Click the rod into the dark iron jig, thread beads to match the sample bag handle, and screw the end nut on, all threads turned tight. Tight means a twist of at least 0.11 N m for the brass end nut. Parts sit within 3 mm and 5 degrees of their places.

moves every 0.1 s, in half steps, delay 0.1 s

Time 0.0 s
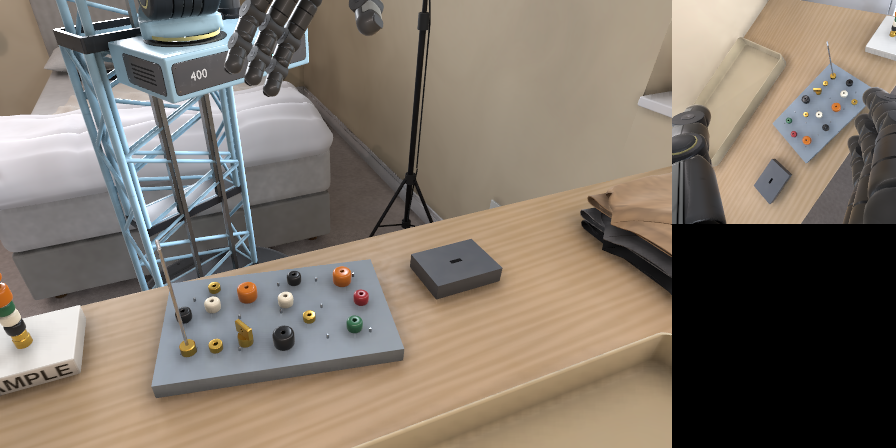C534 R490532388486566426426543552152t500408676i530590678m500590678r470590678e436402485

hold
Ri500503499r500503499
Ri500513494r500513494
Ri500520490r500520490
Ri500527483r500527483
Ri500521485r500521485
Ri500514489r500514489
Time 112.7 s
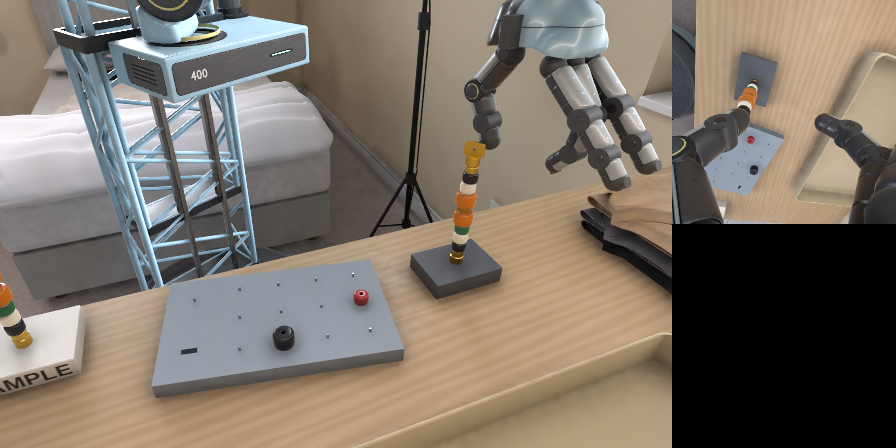C534 R555561377504600494555493417068t500452672i530624657m500544674r470624657e523449484

R467498480
R460500492
R462500512
R470500526t500500499
R486500538t500499499e486478529
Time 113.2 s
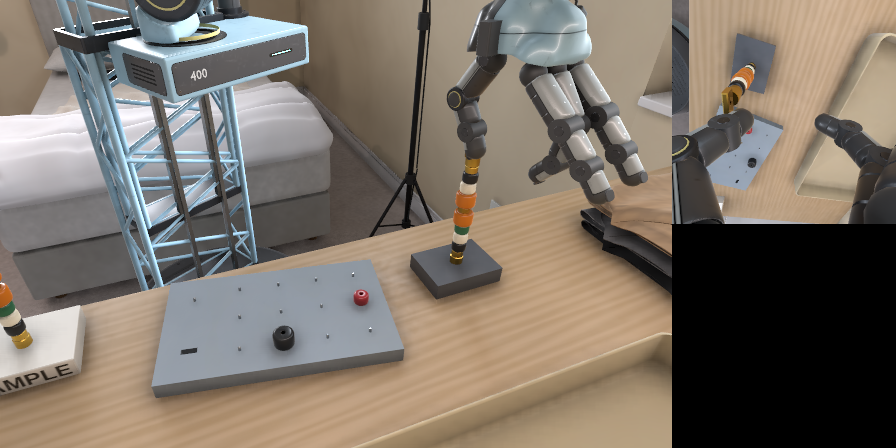C534 R547561375504600494555493417064t500456672i530624657m500544674r470624657e520446484

R500500541e489484532
R520500536t500497500e498496530
R533500525e506506522
R543500507e514514508
R541502491e516520494
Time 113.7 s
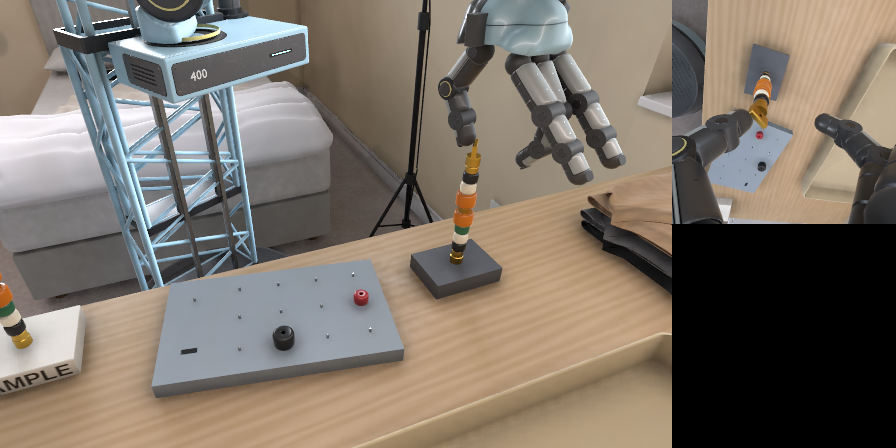C534 R550560383504600494556493417066t500454671i530624657m500544674r470624657e520445489

R530502476e515520480
R515500463e512518470
R498498458t500502500e505510467
R483500463e500504470
R469502476t500502500e493494480
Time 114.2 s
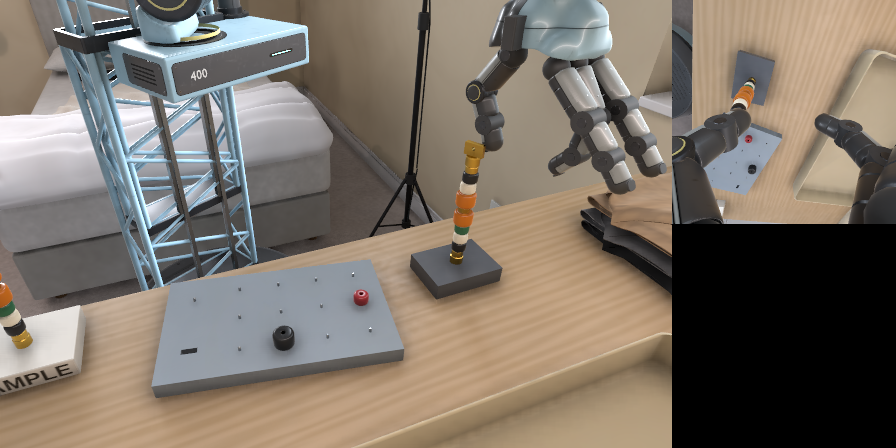C534 R554561376504600494555493417066t500454671i530624657m500544674r470624657e523449482

R461500490t500502500
R459500509
R467500523
R483500536t500498501
R494500541
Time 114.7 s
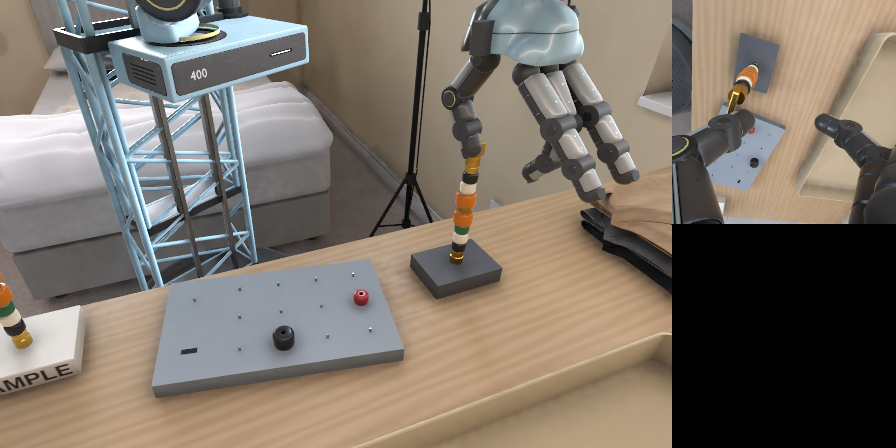C534 R546561376504600494555493417062t500458671i530624657m500544674r470624657e519445485

R499500545t500497501
R498500542
R499498528t500498500
R500500511
hold
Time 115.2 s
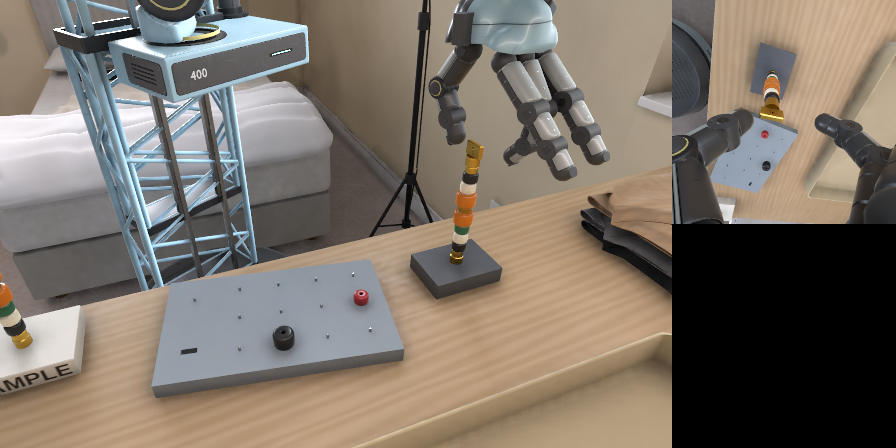C534 R545561386504600494556493417065t500455672i530624657m500544674r470624657e518442491

hold
R499498502500464500500t500502497m500498497e478478484
R498496504500426500500t500505492m500495492
R496496505502408501500t500508487m500492488
R495504507502406501500t500510489m500491490e459464459
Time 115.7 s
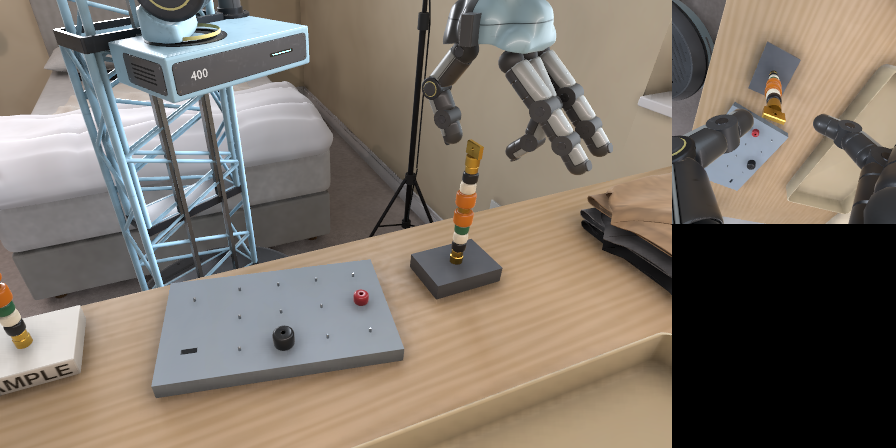C534 R544560386506600495580493441057t500458667i530624657m500539668r470624657e512437487

R498508506502406501500t500508493m500490494e459468457
R496508505501408498500m500497498e463474459
R498508506501408498500t500503499m500497499e467480460
R498508506502408501500t500503501m500497500e471484460
R499508502502406501500t500494507i500499501m500495499r500499501e474488459
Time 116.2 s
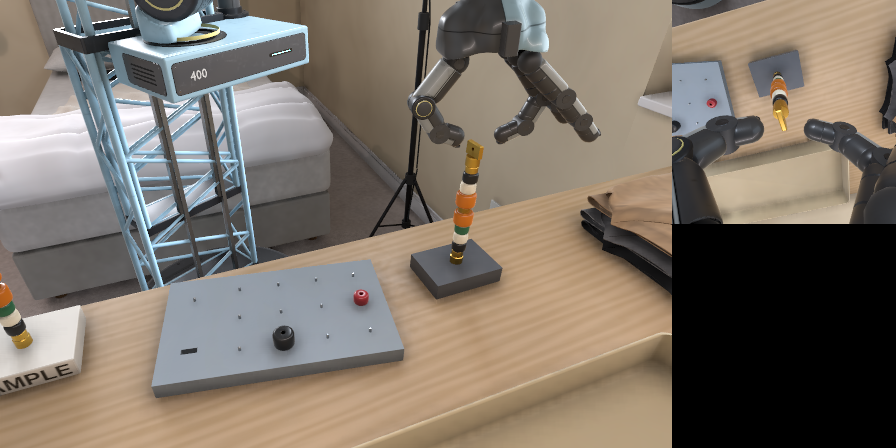C534 R544562388507600501597493523038t500468656i530624657m500530660r470624657e503430476

R500510500502404501500t500502502i500501499m500499500r500501499
R500508500501404498500t500503499i500500499m500499499r500500499
R499506502501404498500i500501499m500500501r500501499
R497504501502404501500t500502499
R498502499502402501500e481496468
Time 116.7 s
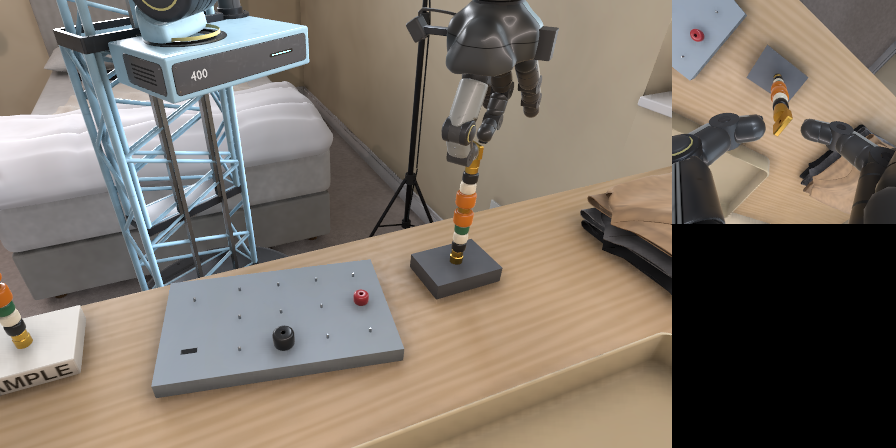C534 R543564388503600506544493590033t500470658i530625657m500527660r470625657e498429467

R500502500502400501500
R498498499501400498500
R498500499500406500500
R498500499500412500500
R498500499502414501500
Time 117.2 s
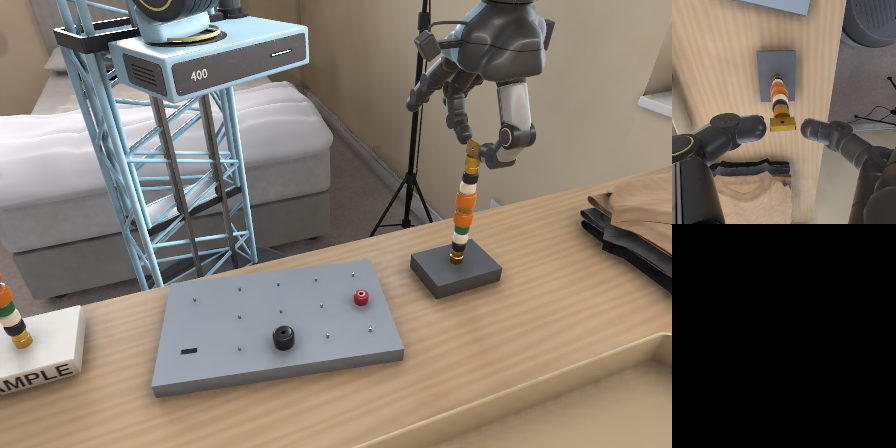C534 R543565388497600506457493590033t500470658i530625656m500527661r470625656e493427461

R500498500502416501500e504500502
R500500500500416500500m500499500e515504517
R502500501500416500500t500503500m500495500e517504522
R498500499500416500500t500505500m500494500e514504519
R499498497502416501500m500494500e510502517
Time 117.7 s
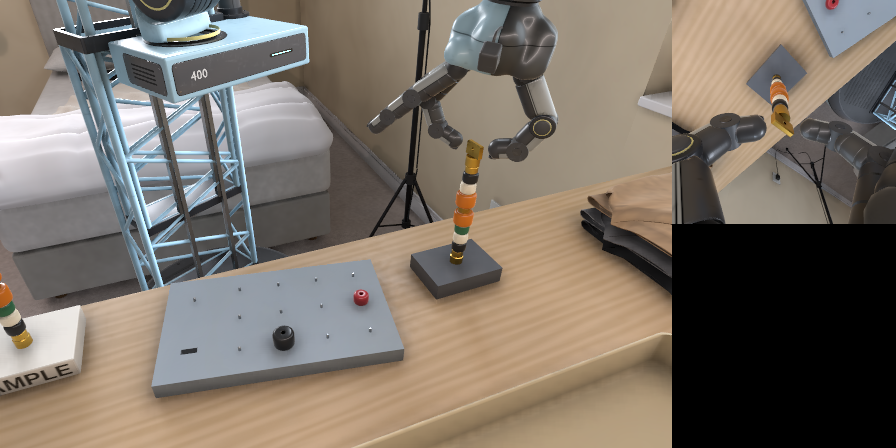C534 R543565388493600503409493540031t500471658i530625656m500525661r470625656e494428462

R500500500502416501500t500504499m500495499e508500516
R500500500500414500500t500503499e506498518
R498500499500430500500t500503500e503498514
R500498500500464500500t500504500m500499500
Rt500500499i500499501m500498500r500499501
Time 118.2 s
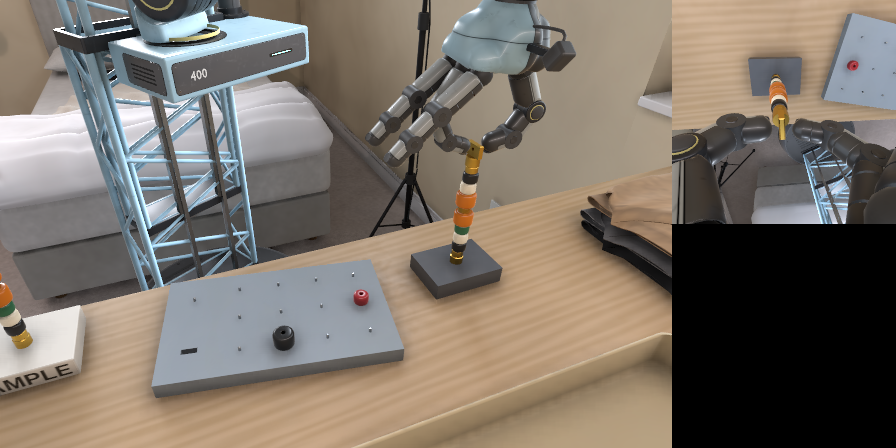C534 R543565388493600498407493464018t500477658i530625656m500519660r470625656e496427466

Rt500501498i500496503m500495498r500496503
Rt500502500i500499500m500500501r500499500
Rt500503500i500500501m500497499r500500501
R500498500t500502501i500503498m500499501r500503498e507502509
Rt500504500m500495500e510504513
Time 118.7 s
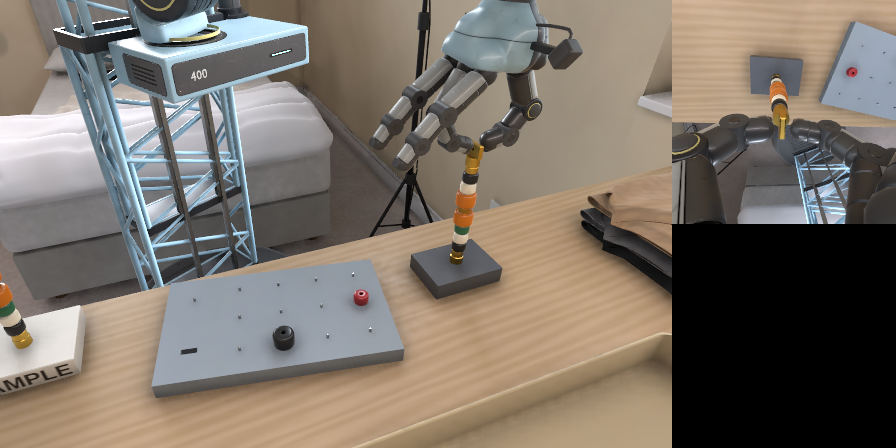C534 R543564388493600498407493464012t500479657i530623658m500515660r470624658e496428467

Rt500505501e512504514
Rt500505500m500495500
Rt500504500m500495500e511504511
R500502500500514500500t500504500m500495500e524512521
R501502503500544500500t500502498i500499501m500496497r500499501
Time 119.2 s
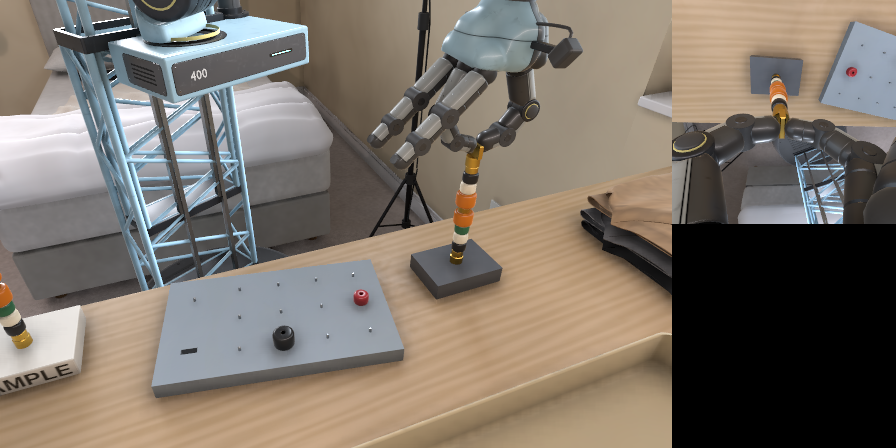C534 R543564388493600498407493465002t500484658i530625657m500510660r470625657e500429471

R499504502498568499500t500506496i500496504m500490493r500496504
R498504499498582499500t500510493i500492507m500483488r500492507
R499502502499592502500i500491507r500491507
R499502502499600502500t500511494i500492507m500483490r500492507
R500504500500602500500i500492506r500492506
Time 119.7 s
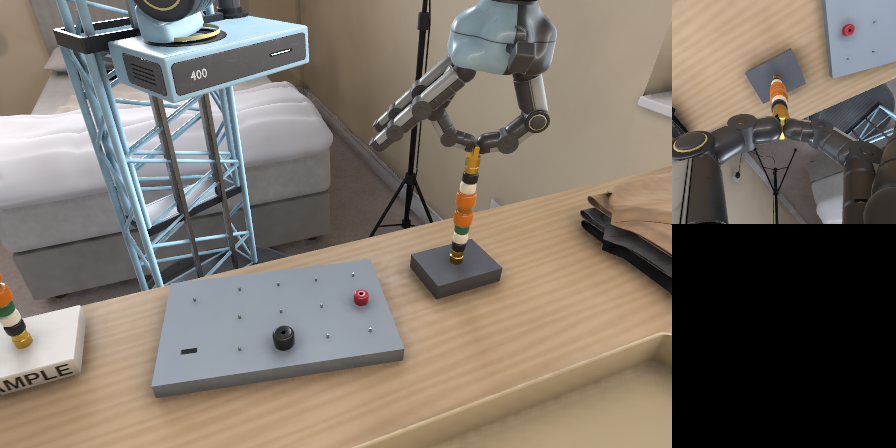C534 R543565388493600502406493533000t500486657i530616664m500509659r470616664e508435476

R502504501498602499500i500492505r500492505
R502506501500602500500i500492505r500492505
R501506503500602500500i500493504r500493504
R500506500500602500500i500492504r500492504
R502508501500602500500
